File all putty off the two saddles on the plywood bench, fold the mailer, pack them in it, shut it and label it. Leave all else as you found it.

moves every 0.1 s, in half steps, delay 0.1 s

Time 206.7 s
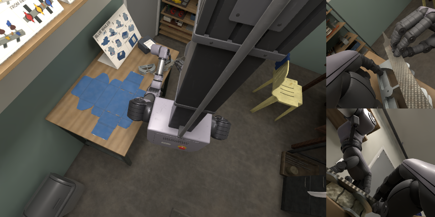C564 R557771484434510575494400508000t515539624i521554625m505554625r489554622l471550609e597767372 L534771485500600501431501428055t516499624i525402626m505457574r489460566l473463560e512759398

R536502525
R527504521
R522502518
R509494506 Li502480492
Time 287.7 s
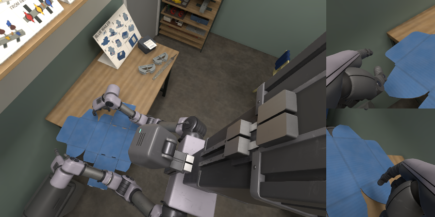C564 R426761360498600499404498471054t515500625i525593626m505544574r489540566l473538560e507758338 L393759281511597520588500452000t533422596i530357597m505460564r489462558l473464555e477753247

hold
B500501499
B500507495
B499520487
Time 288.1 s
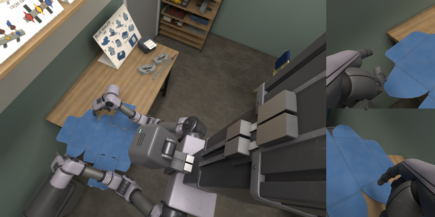C564 R426761360498600499404498471054t515500625i525593626m505544574r489540566l473538560e507758338 L393759281511597520588500452000t533422596i530357597m505460564r489462558l473464555e477753247

B499535478
B499547470
B500554465
B500558463
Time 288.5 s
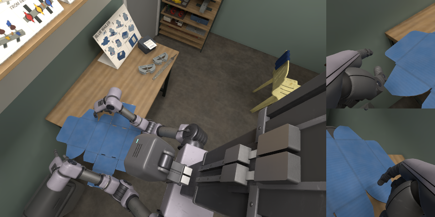C564 R429761355498600499403498477054t515500625i525593626m505544574r489540566l473538560e508758328 L391759278512597519584500446000t533422596i530357597m505460564r489462558l473464555e472753239

B499554465
B499548469
B499536476
B500523484
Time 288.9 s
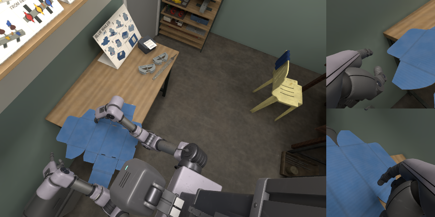C564 R432761344498600499401498487054t515500625i525593626m505544574r489540566l473538560e509758310 L387759272514598517578499438000t533422596i530357597m505460564r489462558l473464555e463753226

B500508494
hold
hold
hold
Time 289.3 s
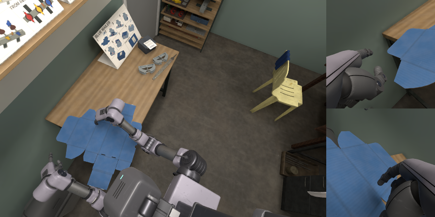C564 R433761342498600499400498490054t515500625i525593626m505544574r489540566l473538560e508758306 L385759272515597517576500436000t533422596i530357597m505460564r489462558l473464555e460753222

hold
hold
hold
R502500499501498502500t500498500i500502500
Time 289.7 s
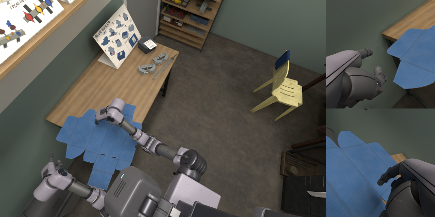C564 R433761343498600499401498490054t515500625i525593626m505544574r489540566l473538560e508758306 L386759272515597517577500436000t533422596i530357597m505460564r489462558l473464555e461753223

R512502489507488505500t500494500i500505500
R524502478514476508500t500491499i501508499
R530504472516472509500t500490498i501509499
R530504472515472510500
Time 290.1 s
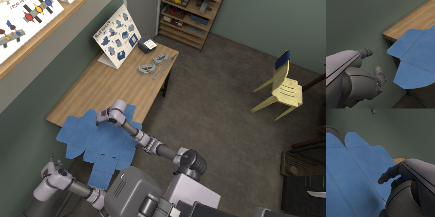C564 R435761340494600505402495481062t515494625i525598626m505544574r489540566l473538560e511761305 L385759272515597517577500436000t533422596i530357597m505460564r489462558l473464555e461753223

R528502473516472512500
R529502475517470511500
R529504475515470510500
R528504473515470510500
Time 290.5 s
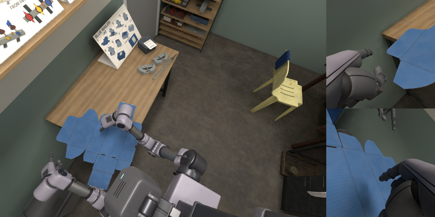C564 R442761335483597516409491459072t515488623i526604625m505544574r489540566l473538560e518767302 L386759272515597517576500436000t533422596i530357597m505460564r489462558l473464555e460753223

R529504475515472510500
R529504475516472512500
R529504475517470511500
R529504475516470509500
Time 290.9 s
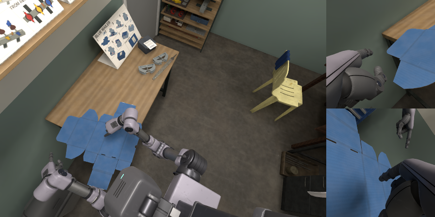C564 R448762329471593522421490439072t515488623i526604625m505544574r489540566l473538560e527772301 L386759272515597517576500436000t533422596i530357597m505460564r489462558l473464555e460753223

R529504475515470510500
R528508476515472510500
R517526486508484507500
R504544495
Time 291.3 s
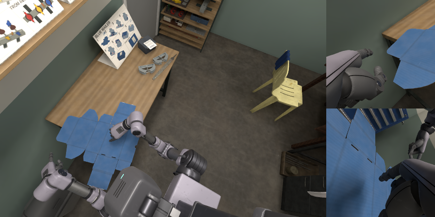C564 R454763324458587526438494422072t515488623i526604625m505544574r489540566l473538560e536775300 L386759272515597517576500436000t533422596i530357597m505460564r489462558l473464555e460753223

R498552501
R498550501
R500536500
R502522499
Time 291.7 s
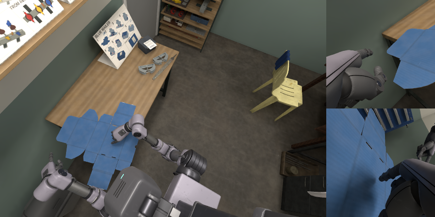C564 R454773323457586526439493421072t515488623i526604625m505544574r489540566l473538560e542778297 L386759272515597517577500436000t533422596i530357597m505460564r489462558l473464555e461753223

R500516500
R500514500
R500514500t502501501
Ri500501500
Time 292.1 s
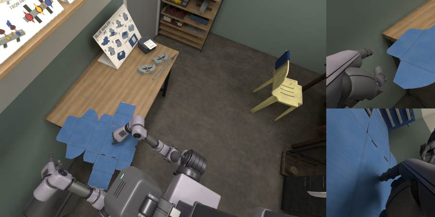C564 R454776323457586526439494421073t513487622i526604625m505544574r489540566l473538560e543778295 L386759272515597517577500436000t533422596i530357597m505460564r489462558l473464555e461753223

Rt503502501
R500514500t504501501
Rt504501501 L501504497500502500500
L500532491505514502500
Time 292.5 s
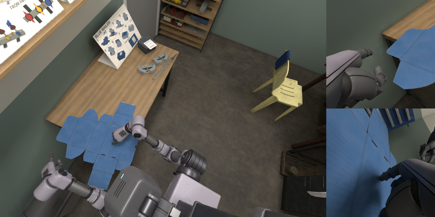C564 R454776323456586526439494421072t513487623i526605624m505544574r489540566l473538560e544778295 L386759272515597517577500436000t533422596i530357597m505460564r489462558l473464555e461753223

Rt505502501 L499564482511526503500
L502580471515530506500
Rt505502501 L505580468517530506500
Ri500499500 L511578466519528510500
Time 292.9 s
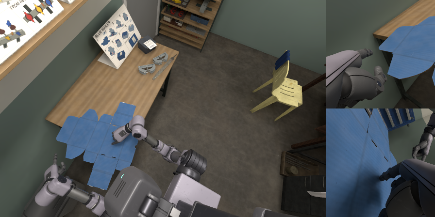C564 R454776323457586526439494421073t513487623i526605624m505544574r489540566l473538560e543778295 L386770269515597521565506424000t533422596i530357597m505460564r489462558l473464555e461760214

Rt506502501 L517578465524524514500
Rt506503501 L523578471525522516500
R500514500499500498500 L524570478523520517500
L525568488522520520500
